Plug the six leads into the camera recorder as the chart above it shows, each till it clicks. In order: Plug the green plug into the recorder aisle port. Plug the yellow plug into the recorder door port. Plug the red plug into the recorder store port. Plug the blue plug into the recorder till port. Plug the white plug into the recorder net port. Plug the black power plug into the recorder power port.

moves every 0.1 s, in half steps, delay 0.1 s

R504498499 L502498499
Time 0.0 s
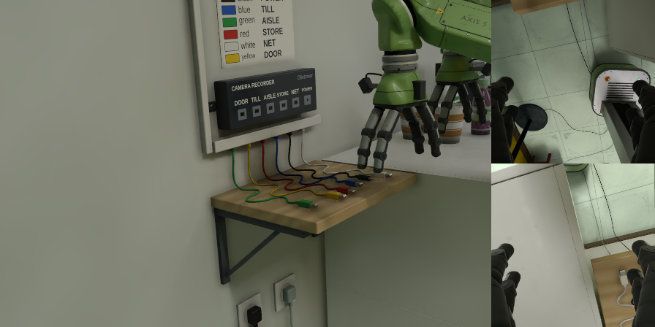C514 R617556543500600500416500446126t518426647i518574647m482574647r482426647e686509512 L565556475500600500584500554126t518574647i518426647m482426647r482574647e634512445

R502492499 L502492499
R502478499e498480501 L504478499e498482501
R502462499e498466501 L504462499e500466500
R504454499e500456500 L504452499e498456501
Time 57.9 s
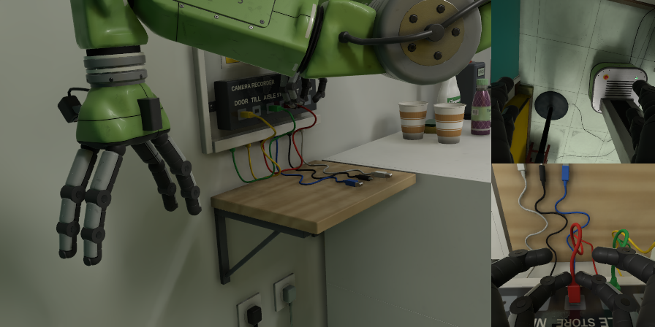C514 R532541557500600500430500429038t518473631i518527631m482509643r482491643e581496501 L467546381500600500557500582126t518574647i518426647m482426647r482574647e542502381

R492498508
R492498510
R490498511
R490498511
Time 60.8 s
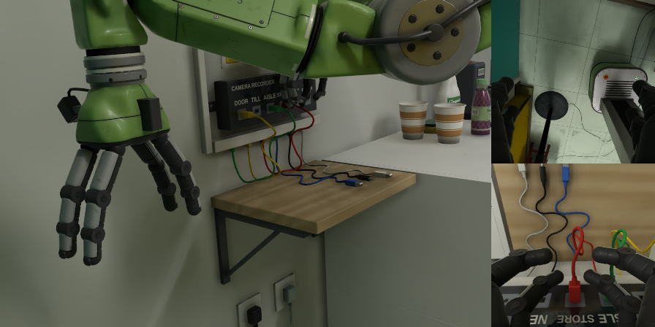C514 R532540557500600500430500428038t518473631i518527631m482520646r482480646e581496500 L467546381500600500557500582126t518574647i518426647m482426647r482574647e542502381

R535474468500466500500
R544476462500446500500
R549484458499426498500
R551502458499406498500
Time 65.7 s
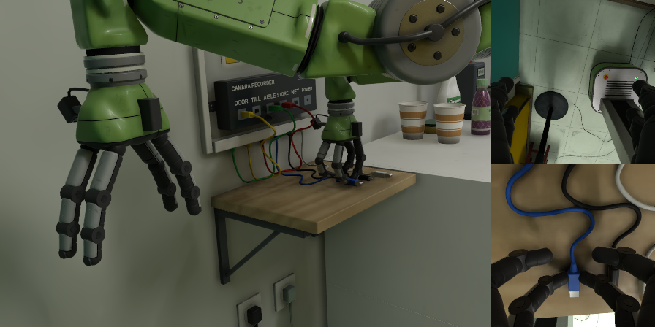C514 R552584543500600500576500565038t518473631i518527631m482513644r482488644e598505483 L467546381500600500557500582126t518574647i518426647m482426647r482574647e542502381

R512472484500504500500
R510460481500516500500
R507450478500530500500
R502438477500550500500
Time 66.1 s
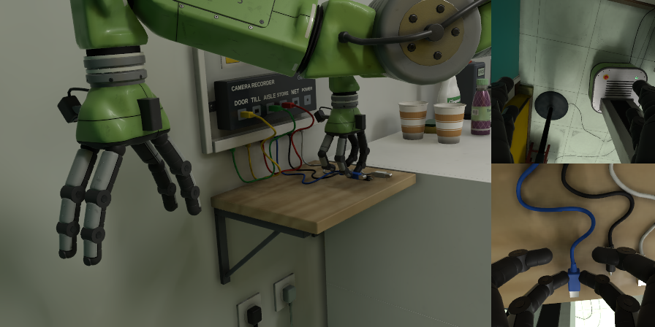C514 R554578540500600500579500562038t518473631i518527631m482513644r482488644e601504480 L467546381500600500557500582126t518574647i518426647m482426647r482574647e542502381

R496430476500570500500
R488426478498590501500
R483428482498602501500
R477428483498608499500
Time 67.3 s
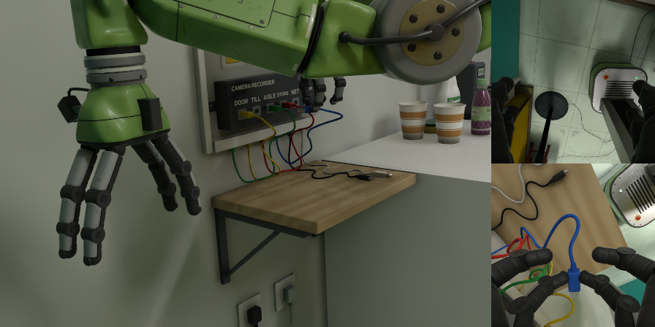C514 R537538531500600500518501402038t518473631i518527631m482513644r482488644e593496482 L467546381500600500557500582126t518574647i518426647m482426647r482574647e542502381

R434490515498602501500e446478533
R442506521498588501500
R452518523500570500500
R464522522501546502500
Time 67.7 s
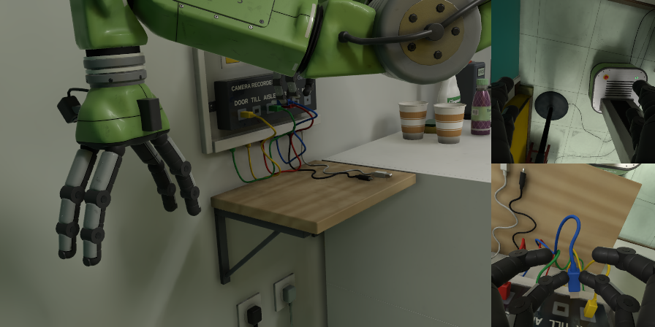C514 R523535534501600500449500414038t518473631i518527631m482513644r482488644e581493488 L467546381500600500557500582126t518574647i518426647m482426647r482574647e542501381

R478522518501528502500
R489516513
R496510507502504501500
R499504504
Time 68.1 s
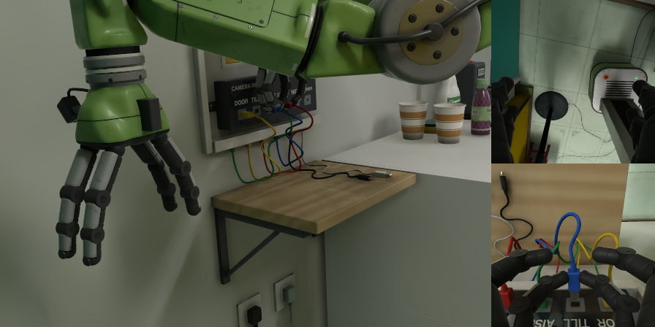C514 R517539538501600499430500428038t518473631i518527631m482513644r482488644e576496492 L467546381500600500557500582126t518574647i518426647m482426647r482574647e542501381

hold
hold
hold
R497500503
R489500507
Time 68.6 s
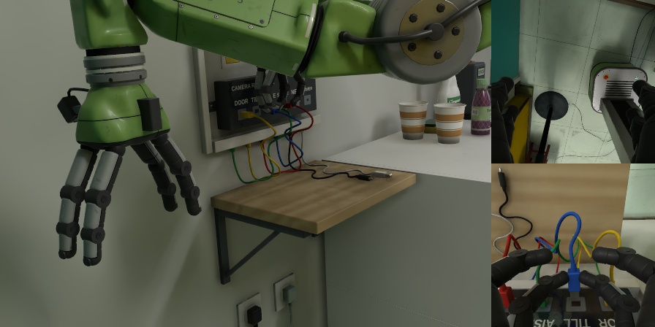C514 R517540539500600501430501429038t518473631i518527631m482513644r482488644e576497492 L467546381500600500557500582126t518574647i518426647m482426647r482574647e542501381

R489498507500502500500
R493498506
R495498505
R495498505
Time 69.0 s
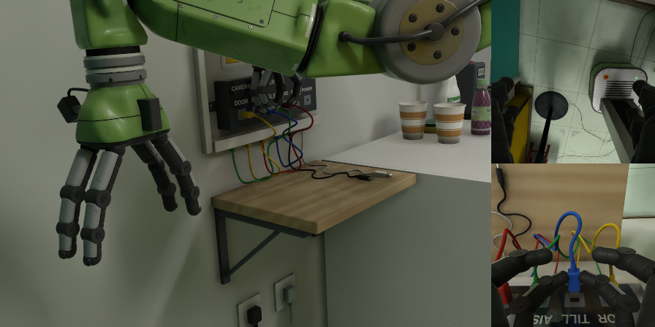C514 R514540540501600500429501429038t518473631i518527631m482513644r482488644e574496494 L467546381500600500557500582126t518574647i518426647m482426647r482574647e542501381

R497498505
R496498507
R494500508
R494500508
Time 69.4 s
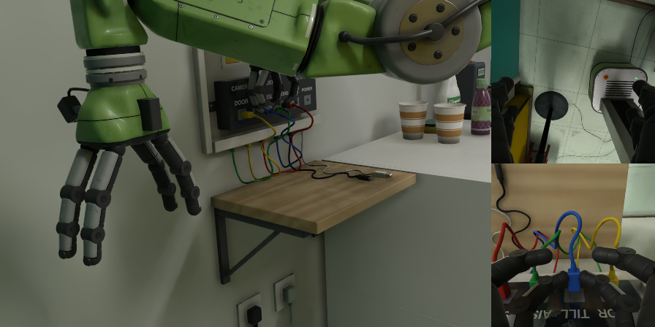C514 R513540542501600500429501429038t518473631i518527631m482513644r482488644e572495495 L467546381500600500557500582126t518574647i518426647m482426647r482574647e542501381

R492498510
R492498510
R492498510
R492498510
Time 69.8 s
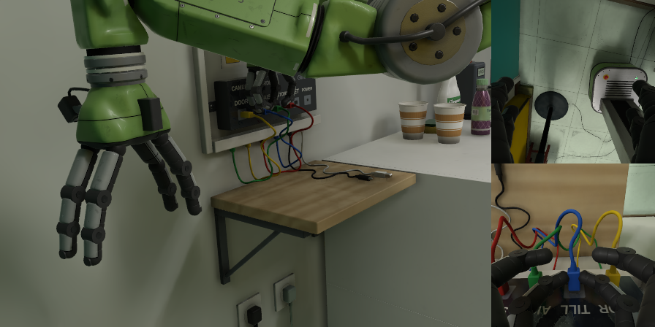C514 R512540543501600500429501429038t518473631i518527631m482513644r482488644e570494497 L467546381500600500557500582126t518574647i518426647m482426647r482574647e542501381

hold
hold
R501500502
R502498499
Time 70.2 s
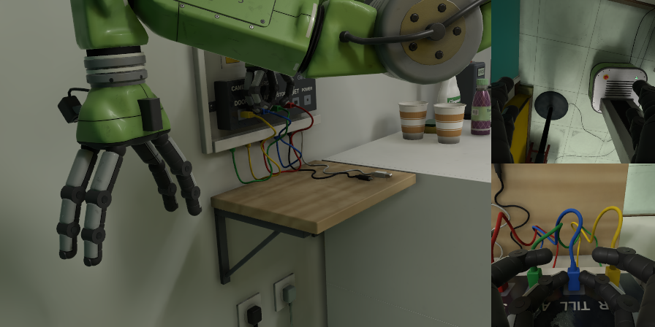C514 R511540544501600500429500429038t518473631i518527631m482513644r482488644e570494497 L467546381500600500557500582126t518574647i518426647m482426647r482574647e542501381

hold
hold
hold
Rm500503499r500497499
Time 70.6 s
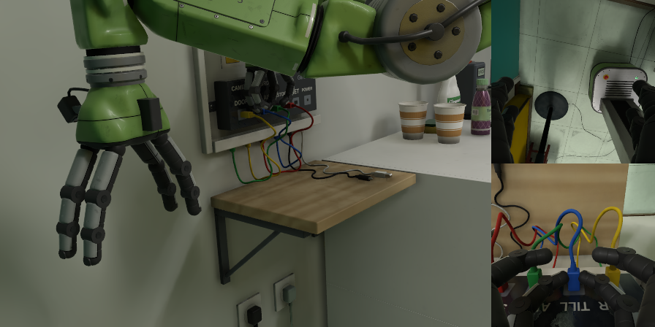C514 R511540544500600500429501429038t518473631i518527631m482513644r482488644e570494497 L467546381500600500557500582126t518574647i518426647m482426647r482574647e542501381

Rm500510499r500491498
Rm500509498
Rm500510500r500490499
Rm500502502r500497502
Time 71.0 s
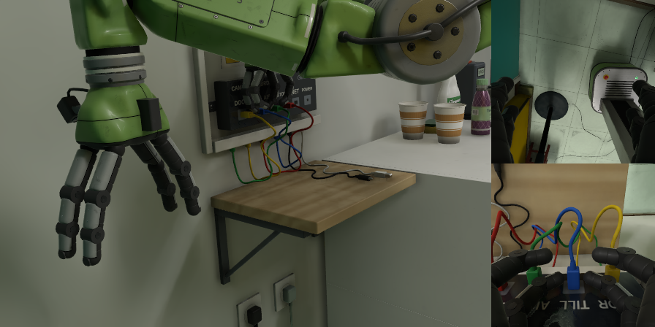C514 R511540544500600500429501429038t518473631i518527631m482521643r482480642e570494497 L467546381500600500557500582126t518574647i518426647m482426647r482574647e542501381

Rm500498503r500501503
Rr500504503
Rr500503502
Rm500498501
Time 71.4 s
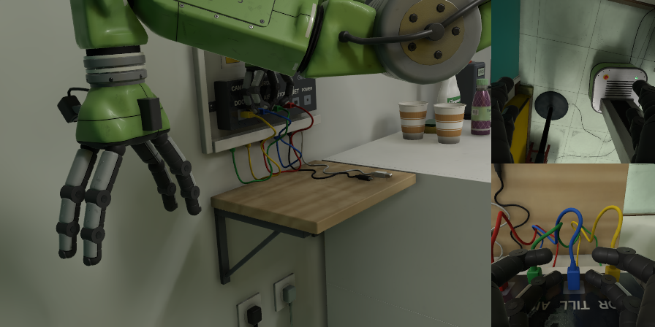C514 R511540544500600500429501429038t518473631i518527631m482521646r482480646e570494497 L467546381500600500557500582126t518574647i518426647m482426647r482574647e542501381

hold
hold
R504498499
hold
R507496496
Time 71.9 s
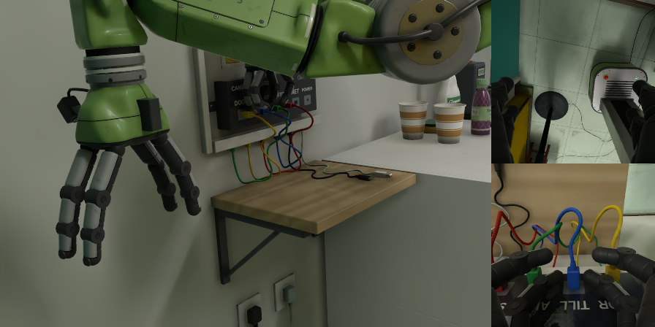C514 R511540544500600500429501429037t518473631i518527631m482520647r482480646e570494497 L467546381500600500557500582126t518574647i518426647m482426647r482574647e542501381

R510492491
R517484487
R526478481500498500500
R542476479500488500500
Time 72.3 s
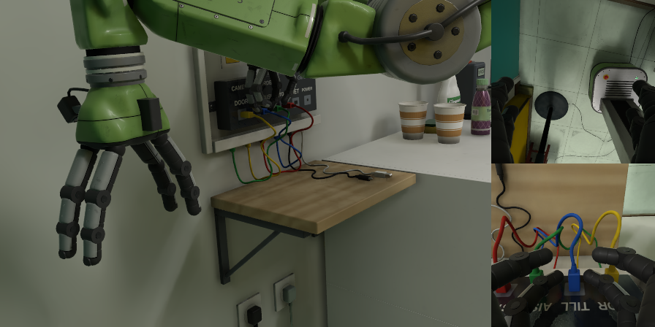C514 R512539542500600501429501429037t518473631i518527631m482520647r482480646e572494496 L467546381500600500557500582126t518574647i518426647m482426647r482574647e542501381

R556476475498476501500
R571480477498456501500
R582486483500438500500
R589498491499418498500
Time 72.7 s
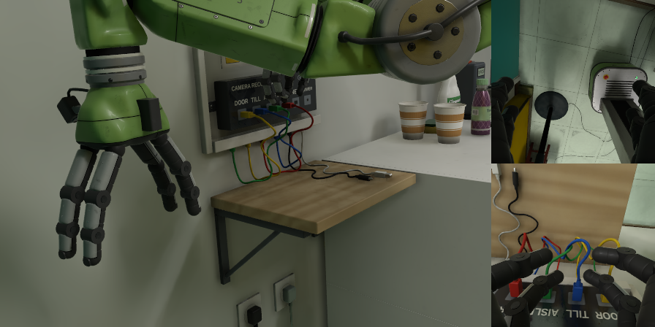C514 R523534538499600500442500418037t518473631i518527631m482520647r482480646e580494490 L467546381500600500557500582126t518574647i518426647m482426647r482574647e542501381

R588508498499402498500
R586520504499392498500
R583528509499390498500
R580538514499390498500
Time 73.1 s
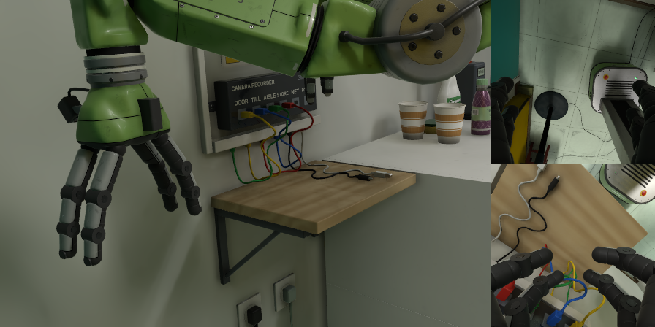C514 R540535537499600500505500400037t518473631i518527631m482520647r482480646e593493484 L467546381500600500557500582126t518574647i518426647m482426647r482574647e542501381

R577542519500390500500
R572548523502388499500
R567552526502388499500
R561558527502388499500
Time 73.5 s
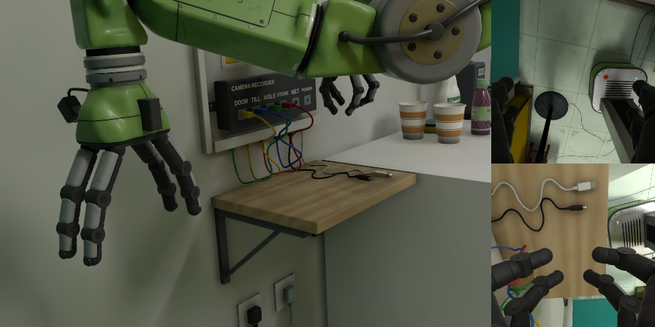C514 R556544541499600500574500433037t518473631i518527631m482520647r482480646e601495480 L467546381500600500557500582126t518574647i518426647m482426647r482574647e542501381

R555560529500390500500
R547564531500390500500
R540564535502390499500
R531564533502398499500
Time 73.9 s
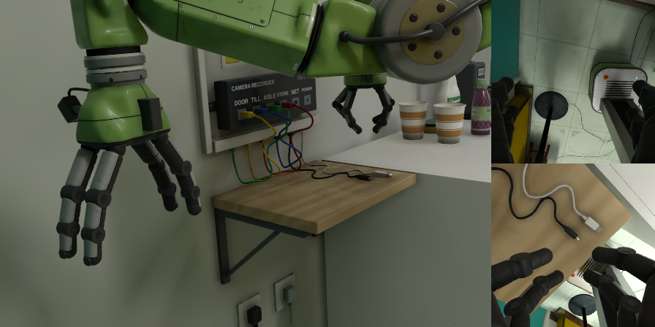C514 R567557547499600499600501506037t518473631i518527631m482520647r482480646e605497480 L467546381500600500557500582126t518574647i518426647m482426647r482574647e542501381

R520558530502410499500
R510548524502430501500
R503536518502448501500
R499524513502468501500
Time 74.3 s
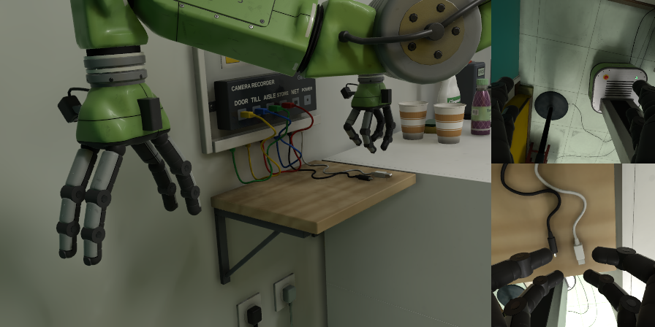C514 R572569553500600499576501565037t518473631i518527631m482520647r482480646e604499484 L467546381500600500557500582126t518574647i518426647m482426647r482574647e542501381

R498514507500484500500
R499506502500494500500
hold
hold
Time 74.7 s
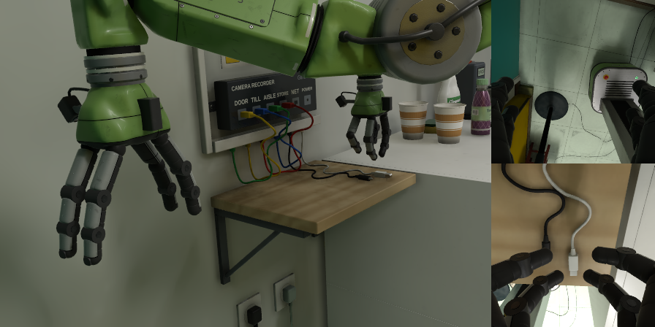C514 R571573556500600499565501576037t518473631i518527631m482520647r482480646e603500487 L467546381500600500557500582126t518574647i518426647m482426647r482574647e542501381

hold
hold
R501512498
R501526498
R501534498500502500500
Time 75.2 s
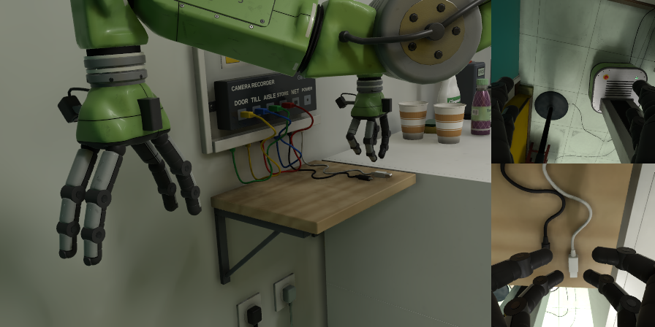C514 R571575555500600499565500576037t518473631i518527631m482520647r482480646e603500486 L467546381500600500557500582126t518574647i518426647m482426647r482574647e542501381

R501534498
R501530498
R501522498
R501514498
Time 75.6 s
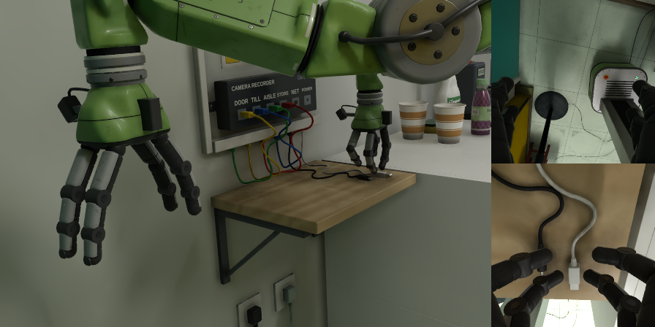C514 R571581555500600499566500575037t518473631i518527631m482520647r482480646e603503487 L467546381500600500557500582126t518574647i518426647m482426647r482574647e542501381

R501510496
R499504498
R499502498
R502502499
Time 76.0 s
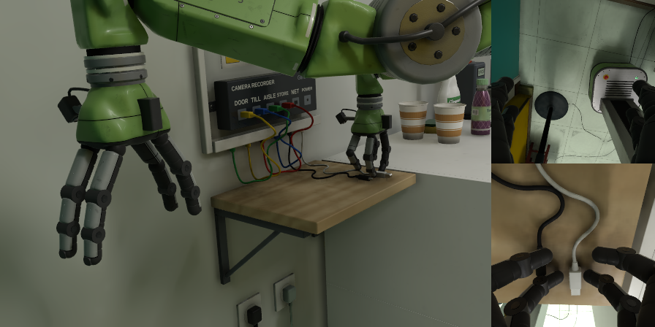C514 R571583555500600500566500575037t518473631i518527631m482520647r482480646e603504487 L467546381500600500557500582126t518574647i518426647m482426647r482574647e542501381

R505500503
hold
hold
hold
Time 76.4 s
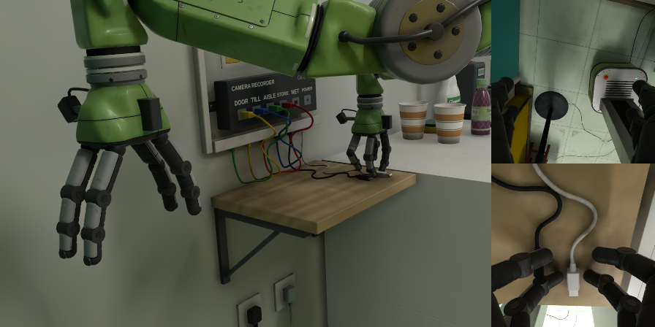C514 R571584556500600499566500575037t518473631i518527631m482520647r482480646e603504487 L467546381500600500557500582126t518574647i518426647m482426647r482574647e542501381

Rm500485496r500516496
Rm500482493r500518493
Rm500482492r500518492
Rm500482492r500518492
Rm500482492r500518492
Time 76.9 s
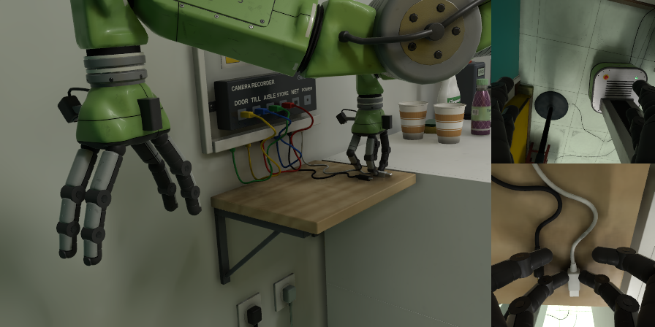C514 R571584555500600499566500575037t518473631i518527631m482513645r482487645e603504487 L467546381500600500557500582126t518574647i518426647m482426647r482574647e542501381

hold
hold
hold
hold
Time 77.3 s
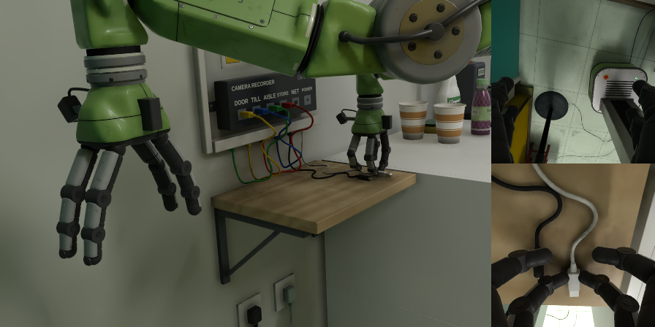C514 R571584555500600499566500575038t518473631i518527631m482513645r482487644e603504487 L467546381500600500557500582126t518574647i518426647m482426647r482574647e542501381

R505496497
R507492494
R510484489
R511476487500502500500
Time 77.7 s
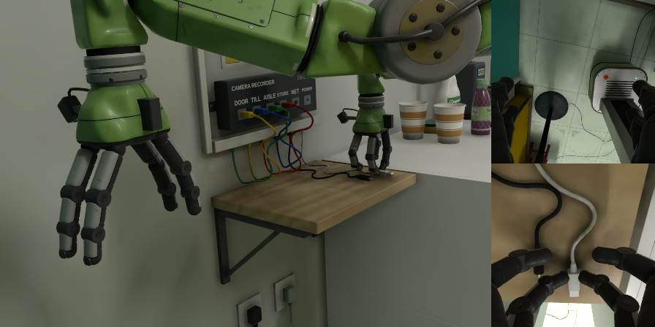C514 R572583555500600499566500575038t518473631i518527631m482513645r482487644e603504487 L467546381500600500557500582126t518574647i518426647m482426647r482574647e542501381

R512466484500512500500
R511456485500522500500
R508444483500540500500e509500479 Le498498501
R504436484500558500500
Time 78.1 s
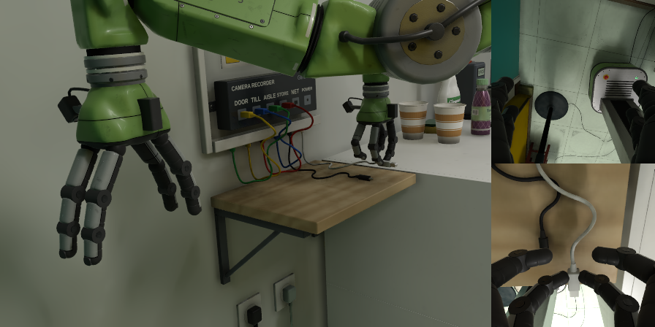C514 R574575552500600500574500568038t518473631i518527631m482513645r482487644e605502483 L467546381500600500557500582126t518574647i518426647m482426647r482574647e542501381

R498432486500578500500
R493430489498594501500
R488430493498602499500
R484430496498606499500
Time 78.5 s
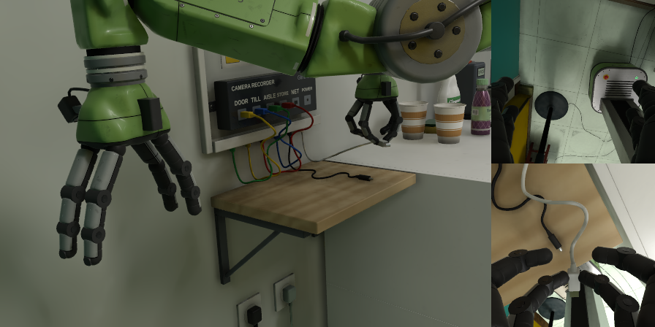C514 R573561549499600500599501516038t518473631i518527631m482513645r482487644e606501479 L467546381500600500557500582126t518574647i518426647m482426647r482574647e542501381

R481430499500608500500
R478432502500606500500
R472436503498606501500
R467440507498608501500
